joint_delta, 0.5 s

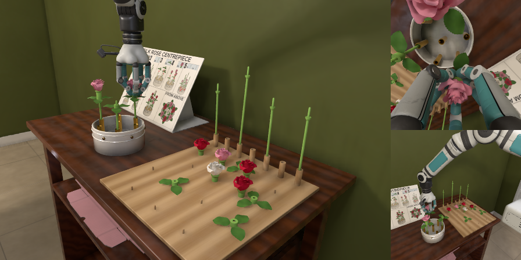R joints -32 62 71 0 49 37, 606 344 178, -3 -2 -100, 100 -8 -3, 9, tips 0 -12 145, 12 -3 145, 7 11 145, -7 10 146, -11 -3 145. Torso joints 839. Base. Camera 135 -471 418, 63 69 -37, 75 -66 3

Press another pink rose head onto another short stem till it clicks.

R499502497499503503491t500502498i496500498m498496497r504496497l505502497 B500500500
